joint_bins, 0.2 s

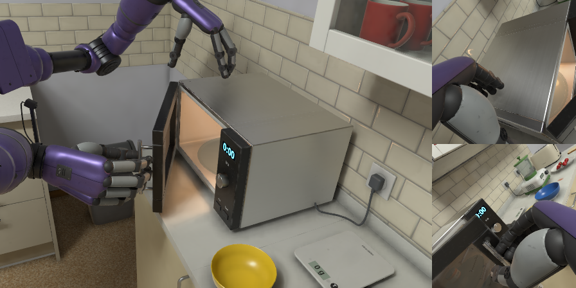R joints 105 -17 -111 117 -163 101 20, 528 353 127, 44 86 -26, 89 -46 0, 29, tips 26 54 217, 37 109 219, 7 109 219, -21 110 213, -48 114 191. L joints 18 76 36 109 82 -105 12, 546 767 282, 0 0 -100, -100 -1 0, 168, tips 26 19 216, 37 -182 218, 7 -183 219, -22 -184 213, -49 -181 180. Torso joints 408. Camera 962 -443 693, -23 84 -49, 95 30 8

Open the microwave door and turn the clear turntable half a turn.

121 133 132 134 129 131 118 44 128 128 128 128 128 128 128 128 128 128 128 128 128 128 128 126 125 129 130 125 128 127 255 128 128 128 128 128 128 128 128 128 128 128 128 128 128 128 134
